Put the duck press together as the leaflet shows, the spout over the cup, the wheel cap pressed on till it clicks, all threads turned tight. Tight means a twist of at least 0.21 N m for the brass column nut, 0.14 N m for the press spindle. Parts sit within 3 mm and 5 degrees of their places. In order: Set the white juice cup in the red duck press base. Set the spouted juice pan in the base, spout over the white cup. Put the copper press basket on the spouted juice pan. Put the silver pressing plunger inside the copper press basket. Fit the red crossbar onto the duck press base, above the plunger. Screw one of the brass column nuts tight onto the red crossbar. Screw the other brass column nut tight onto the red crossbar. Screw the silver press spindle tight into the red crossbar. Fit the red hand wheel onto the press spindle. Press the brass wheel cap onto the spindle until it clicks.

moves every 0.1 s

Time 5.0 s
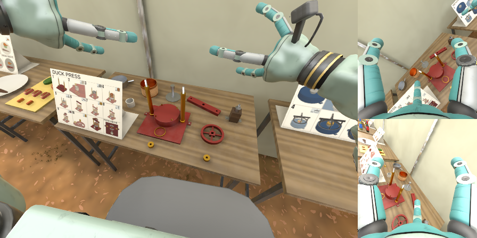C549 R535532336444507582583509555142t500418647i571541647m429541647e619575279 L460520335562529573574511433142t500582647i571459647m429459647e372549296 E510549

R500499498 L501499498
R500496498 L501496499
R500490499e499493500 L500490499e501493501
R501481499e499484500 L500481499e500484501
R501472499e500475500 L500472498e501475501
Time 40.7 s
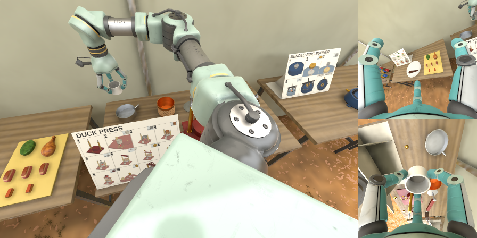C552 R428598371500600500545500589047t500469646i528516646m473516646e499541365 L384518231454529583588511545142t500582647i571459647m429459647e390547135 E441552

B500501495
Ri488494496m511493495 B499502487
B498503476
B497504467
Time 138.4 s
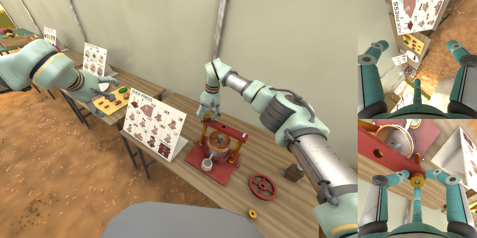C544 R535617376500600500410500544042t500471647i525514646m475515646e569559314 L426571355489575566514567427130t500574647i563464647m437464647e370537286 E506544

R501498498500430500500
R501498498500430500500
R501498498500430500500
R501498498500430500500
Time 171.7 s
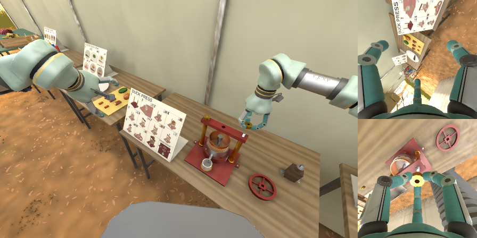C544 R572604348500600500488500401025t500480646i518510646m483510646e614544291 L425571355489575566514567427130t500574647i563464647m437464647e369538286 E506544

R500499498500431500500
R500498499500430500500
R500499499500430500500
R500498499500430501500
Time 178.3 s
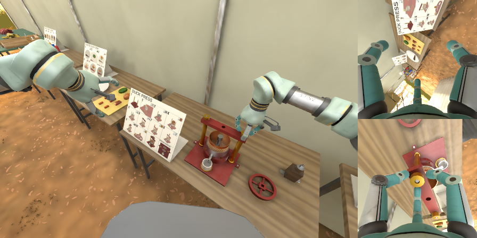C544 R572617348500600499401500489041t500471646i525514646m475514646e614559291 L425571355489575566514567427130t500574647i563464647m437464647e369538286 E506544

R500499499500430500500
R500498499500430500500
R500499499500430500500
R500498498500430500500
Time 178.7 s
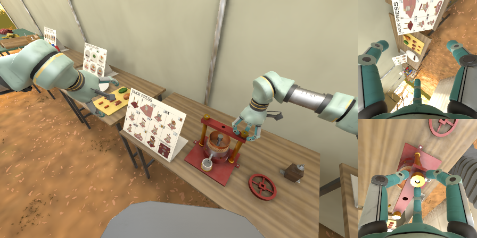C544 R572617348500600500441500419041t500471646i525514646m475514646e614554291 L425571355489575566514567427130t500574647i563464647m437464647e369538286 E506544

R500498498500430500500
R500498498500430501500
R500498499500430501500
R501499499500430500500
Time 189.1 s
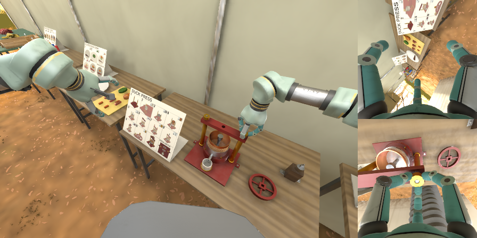C544 R572617348500600500519500402025t500479646i517509646m483512646e614548291 L425571355489575566514567427130t500574647i563464647m437464647e369538286 E506544

R499499499500570500500
R499499499501570500500
R499498499501570500500
R499499499500570500500
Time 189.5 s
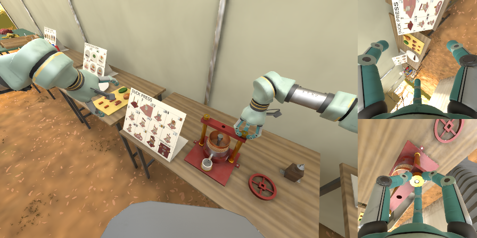C544 R572617348500600500440500420025t500479646i517509646m483512646e614552291 L425571355489575566514567427130t500574647i563464647m437464647e369538286 E506544

R500499500500570500500m515487491
R500499500500570500500
R500498499500570500500
R500499499500571500500
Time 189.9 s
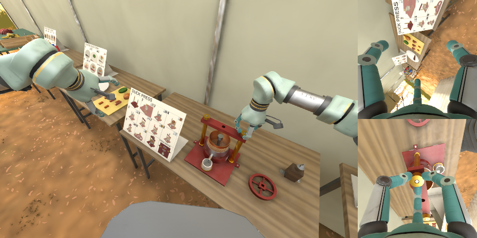C544 R572617348500600500401500490025t500479646i517509646m483512646e614557291 L426571355489575566514567427130t500574647i563464647m437464647e370538286 E506544

R500499500500571500500
R500499500500570500500
R501499499500570500500e495520501
R501498499500570500500
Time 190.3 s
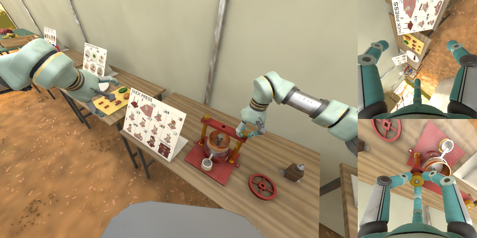C544 R572617348500600500425500566024t500479646i517509646m483512646e614562291 L426571355489575566514567427130t500574647i563464647m437464647e369538286 E506544

R501499499500566500500t500510495i486493493m512490493
R501499499500546500500t500503499i495497498m504496498
Rt500499500i501500500m499500500
Rt500498500i502501500m498501500
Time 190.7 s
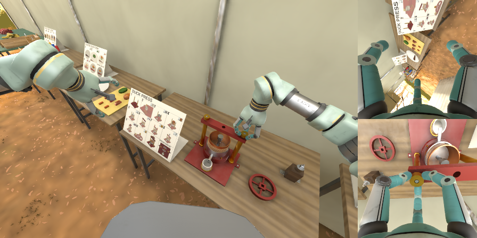C544 R572618348500600500467500594028t500477646i519509646m482512646e613567291 L426571355489575566514567427130t500574647i563464647m437464647e370538286 E506544

Rt500497500i502502500m497501500
Rt500496500i503502500m496502500
Rt500495500i506505500m495502500
Ri505504500
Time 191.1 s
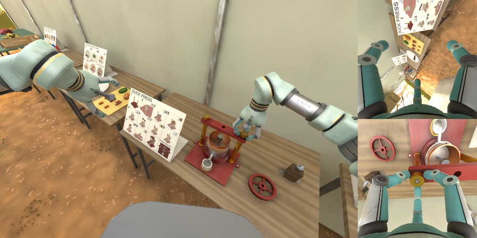C544 R572618348500600500467500594037t500472646i523512646m477514646e613567291 L425571355489575566514567427130t500574647i563464647m437464647e369538286 E506544

hold
R500498498500496500500m498500500
R500498498500477500500
R500498498501455500500
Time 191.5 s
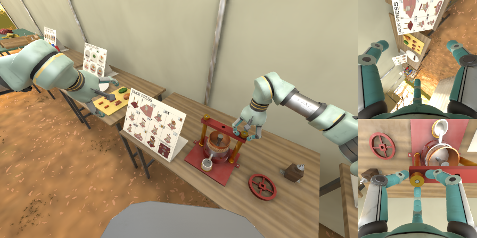C544 R572618348500600499455500589042t500471646i525514646m475515646e613567291 L425571355489575566514567427130t500574647i563464647m437464647e369538286 E506544

R500499499501438500500
R501499499501432500500
R501499499500430500500
R501498499500430500500
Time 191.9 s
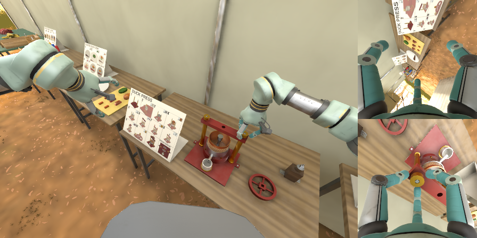C544 R572618348500600500405500530042t500471646i525514646m475515646e614562291 L425571355489575566514567427130t500574647i563464647m437464647e369538286 E506544

R500498499500430500500
R500499498500430500500
R500499498500430500500
R500499498500430500500
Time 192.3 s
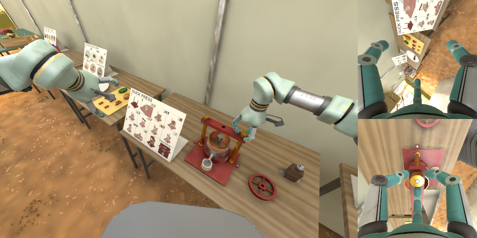C544 R572618348500600500413500450042t500471646i525514646m475515646e614557291 L425571355489575566514567427130t500574647i563464647m437464647e369538286 E506544

R500498499500430500500
R500498499500430500500
R500498499500430500500
R500499499500430500500
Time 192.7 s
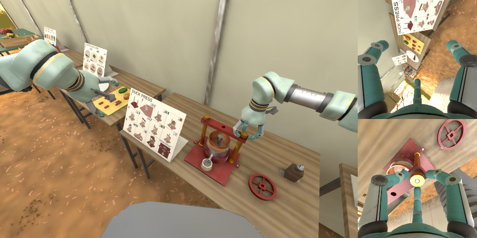C544 R572618348500600500478500402042t500471646i525514646m475515646e614552291 L425571355489575566514567427130t500574647i563464647m437464647e369538286 E506544

R500499499500430500500
R501499498500430500500
R501498498500430500500
R501499498500430501500
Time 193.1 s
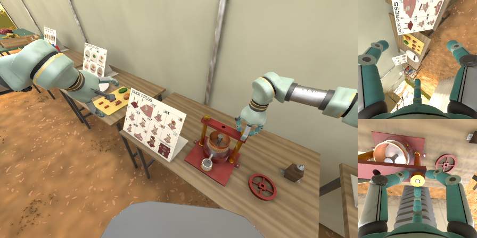C544 R572618348501600500558499418042t500471646i525514646m475515646e614548292 L426571355489575566514567427130t500574647i563464647m437464647e369538286 E506544

R500499499500430501500
R500499499500431501500
R500498499501431500500
R501498499501430500500
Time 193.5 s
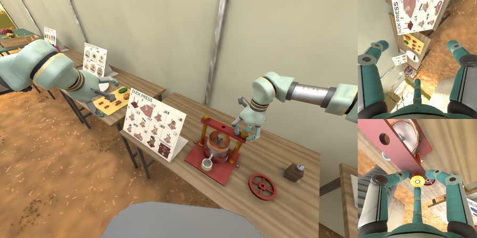C544 R572618348500600500599500486042t500471646i525514646m475515646e613545292 L425571355489575566514567427130t500574647i563464647m437464647e369538286 E506544

R501499498500430500500
R501499499500430500500
R500499498500430500500
R500498499500430500500
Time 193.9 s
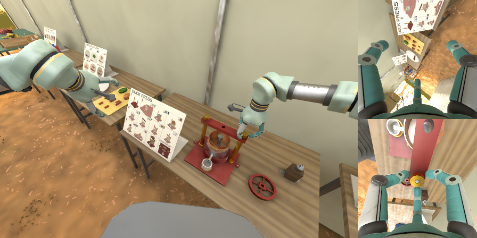C544 R572618348500600500577500564042t500471646i525514646m475515646e613542292 L425571355489575566514567427130t500574647i563464647m437464647e369538286 E506544

R500499498500430500500
R500499499500434500500t500503500i497498500m503498500
R500499499500453500500t500511500i490495500m509494500
Rt500503499i495497498m505497498
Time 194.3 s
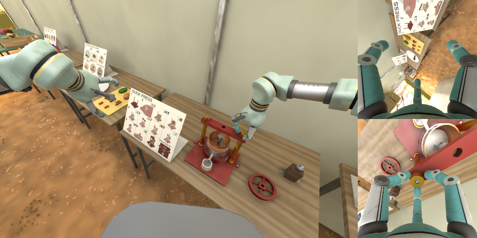C544 R572618348500600500518500598031t500477646i520512647m479512647e612539292 L425571355489575566514567427130t500574647i563464647m437464647e369538286 E506544

R501499499500494500500t500501500i498499500m502499500
R501499498500504500500t500501500i499500500m501500500
R501498498500524500500t500508498i492495497m509495497
R500499498500546500500t500513495i484491493m516491493
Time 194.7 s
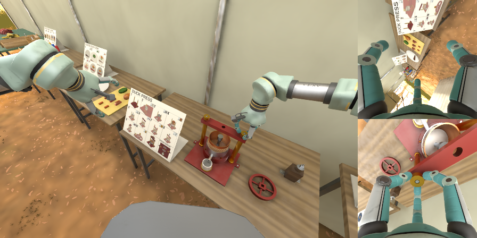C544 R572618348500600500529500596027t500479646i519510646m482511646e612539292 L425571355489575566514567427130t500574647i563464647m437464647e369538286 E506544

R500499499500563500500t500515494i481489490m518489490
R500499498500569500500
R500498498500570500500t500509496i487494494m511492494
R500498498500570500500m511491494
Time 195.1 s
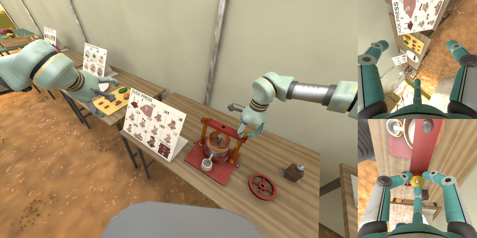C544 R572618348500600500589500546025t500480646i518510646m483512646e613542292 L425571355489575566514567427130t500574647i563464647m437464647e369538286 E506544

R500499498500570500500
R500499498500570500500i486493493
R500498498501570500500t500511495i484492492m514489492
R500498498500570500500t500509496i486494493m512490494
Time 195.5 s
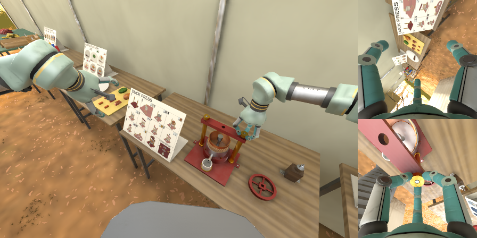C544 R572618348500600500594500466025t500480646i518510646m483511646e613544292 L425571355489575566514567427130t500574647i563464647m437464647e369538286 E506544

R500498498500570500500t500511495i484493492m513489492
R499499498500570500500t500512495i482492491m515488492
R499499498500570500500t500513494i482491490m516488490
R499498499500570500500
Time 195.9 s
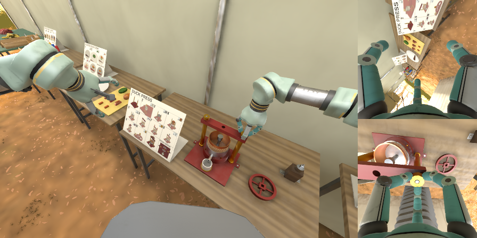C544 R572618348500600500538500408025t500480646i518510646m483511646e614548291 L425571355489575566514567427130t500574647i563464647m437464647e369538286 E506544

R499498499500570500500m516488491
R499498499500570500500
R499498499500570500500
R499498499500570500500
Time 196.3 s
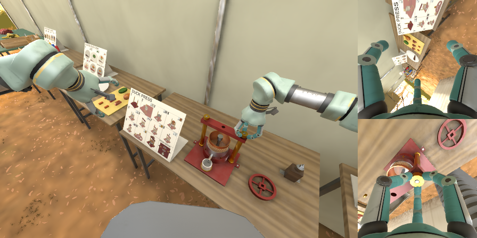C544 R572618348500600500458500409025t500480646i518510646m483511646e614552291 L425571355489575566514567427130t500574647i563464647m437464647e369538286 E506544

R499498499500570500500
R500498499500570500500
R500498499500570500500
R500498499500570500500t500511495i484493492m513489492
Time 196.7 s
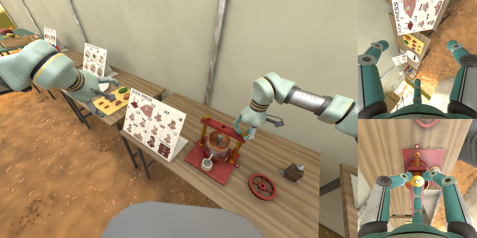C544 R572618348500600500405500470025t500480646i518510646m483511646e614556291 L425571355489575566514567427130t500574647i563464647m437464647e369538286 E506544

R500498499500570500500t500510496i486494494m511490494
R500498499500570500500t500509496i487495494m509490494e495517503
R500498499500570500500
R500498499500567500500
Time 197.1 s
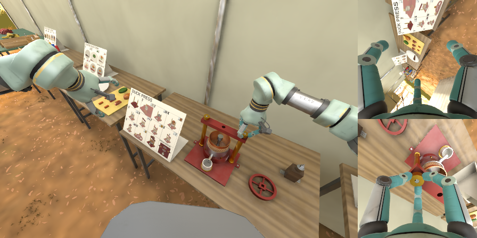C544 R572618348500600500413500549025t500479646i517510645m484512645e614561291 L425571355489575566514566427130t500574647i563464647m437464647e369538286 E506544

R500498498500548500500t500512495i487493493m510488493
Rt500514494i485493492m510485492
R500498498500508500500t500515493i482493491m510482491
Ri481494491
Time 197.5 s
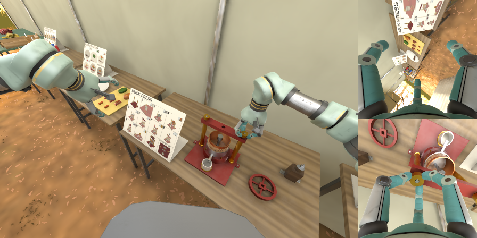C544 R572618348500600500432500574025t500478646i518508645m486514645e613564290 L425571355489575566514567427130t500574647i563464647m437464647e369538286 E506544

hold
R500498498500504500500i481495491m509480492
R500498498500523500500
R500498498500541500500m508479491
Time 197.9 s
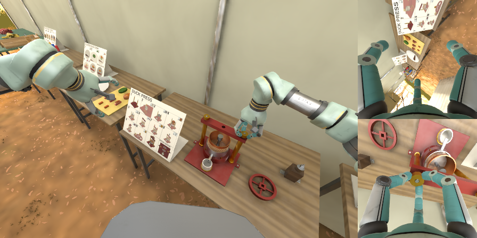C544 R572618348500600500442500582025t500478646i519508645m484510645e613564291 L425571355489575566514567427130t500574647i563464647m437464647e369538286 E506544

R500498497500539500500
Ri480496491m513487491
R501499499500508500500
Ri480500492m515486491
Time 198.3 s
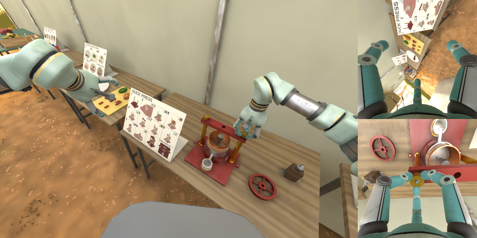C544 R572618348500600500466500594024t500480645i518506645m480509646e613566291 L426571355489575566514567427130t500574647i563464647m437464647e370538286 E506544

hold
Rt500510496i487497494m513489493
Rt500503499i495500498m504496498
Rt500499500i501500500m499500500
Rt500498500i501502500m498501500
Rt500497500i502502500m497501500
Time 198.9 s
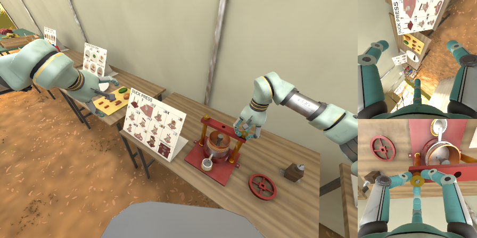C544 R572618348500600500467500594028t500478646i521506646m480510646e613566291 L426571355489575566514567427130t500574647i563464647m437464647e370538286 E506544

Rt500496500i502503500m496501500
Rt500494500i504506500m496503500
Ri504506501
R500498498t500497501i503505501
